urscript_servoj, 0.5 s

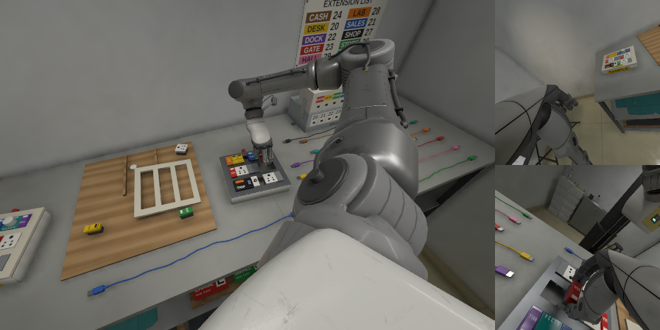R joints 39 90 -57 99 120 -92 -129, 400 -545 99, 0 0 -100, -80 60 0, 41, tips 14 21 134, 26 78 135, 7 78 135, -11 46 60. L joints 35 138 -59 133 103 -20 18, 406 561 310, 0 0 -100, -100 0 0, 104, tips 9 10 133, 25 -112 135, 6 -113 135, -11 -113 131. Torso joints 781. Base. Head -52 46. Camera 102 -64 641, 42 -55 -72, -79 -61 0
servoj([0.6788, 1.5759, -0.9927, 1.7287, 2.1021, -1.6126, -2.2576]) # right
rq_move(155) # right
set_thumb([0.014, 0.021, 0.134]) # right
set_index([0.026, 0.078, 0.135]) # right
set_middle([0.007, 0.078, 0.135]) # right
set_ring([-0.011, 0.046, 0.060]) # right
servoj([0.6189, 2.4013, -1.0354, 2.3158, 1.7995, -0.3407, 0.3150]) # left
rq_move(0) # left
set_thumb([0.009, 0.010, 0.133]) # left
set_index([0.025, -0.112, 0.135]) # left
set_middle([0.006, -0.113, 0.135]) # left
set_ring([-0.011, -0.113, 0.131]) # left
set_torso([0.781])
set_base([0.000, 0.000, 0.0000])
set_head([-0.9163, 0.8012])

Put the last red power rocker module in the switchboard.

servoj([0.6340, 1.5986, -0.9987, 1.8214, 2.0122, -1.4745, -2.2199]) # right
rq_move(194) # right
set_thumb([0.016, 0.050, 0.126]) # right
set_index([0.025, 0.064, 0.132]) # right
set_middle([0.006, 0.063, 0.130]) # right
set_ring([-0.011, 0.046, 0.061]) # right
servoj([0.6185, 2.4010, -1.0348, 2.3157, 1.7987, -0.3409, 0.3160]) # left
set_base([0.000, 0.000, 0.0002])
set_head([-0.9143, 0.8008])
